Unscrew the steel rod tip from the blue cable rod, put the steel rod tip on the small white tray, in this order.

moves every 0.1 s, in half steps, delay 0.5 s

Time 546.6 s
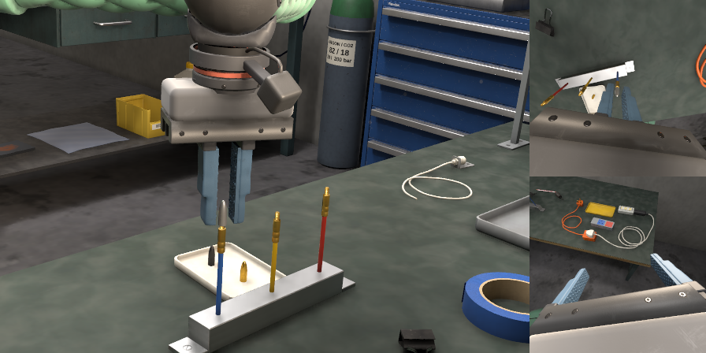C520 R289514374564563456461478411110e178554467 L496569420500600500403500478010e504527546

L499496503500390500500
L499496503500390500500
L499496503500390500500
L498496501502390499500
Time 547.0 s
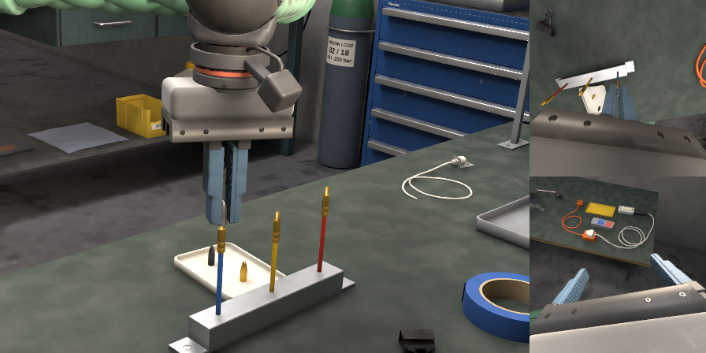C520 R289514374564563456461478411110e178554467 L496569420500600500409500460007e504527547

L498496501502388499500
L498496501499388498500
L499496503499388498500e499492491
L499496503500390500500
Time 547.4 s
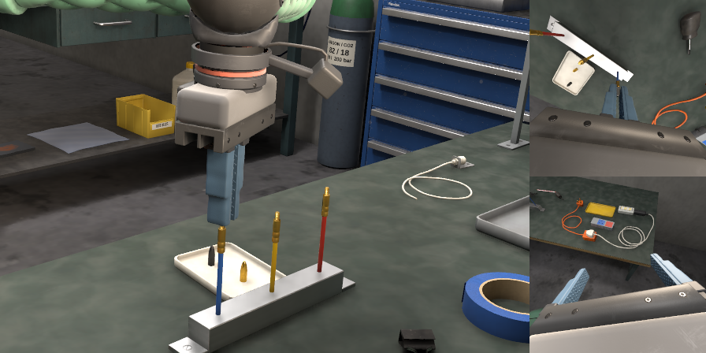C520 R289514374564563456461478411110e178554467 L496569420500600500469500405007e504526547

L498496501500388500500
L498496501499388498500
L498496501499390498500
L498496501500390500500
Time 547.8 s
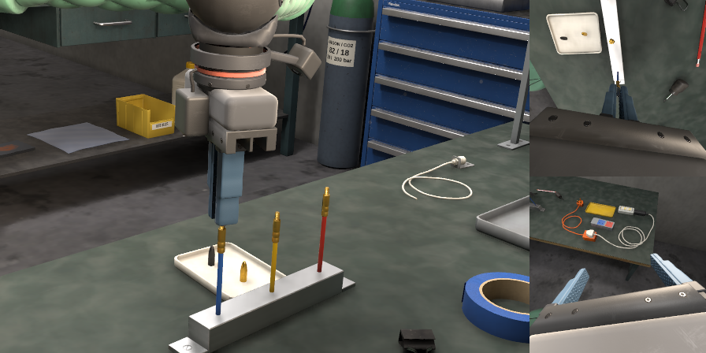C520 R289514374564563456461478411110e178554467 L496569420500600501550500413007e504526546

L498496501498388501500
L498496501497388499500
L498496501499388498500
L498496501500392500500
